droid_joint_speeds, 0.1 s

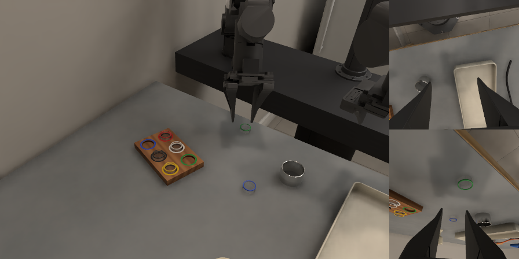R joints 38 -8 145 8 91 0, 297 -120 56, 46 34 -82, -60 80 -1, 37. L joints 34 5 107 66 91 32, 268 133 141, 4 -1 -100, 4 100 -1, 75. Camera 790 143 480, -60 -48 -64, -63 78 1

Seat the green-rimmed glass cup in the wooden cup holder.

[0.10, 0.02, 0.12, -0.06, 0.00, 0.01, 0.50, 0.00, 0.00, 0.00, 0.00, 0.00, 0.00, 0.00]
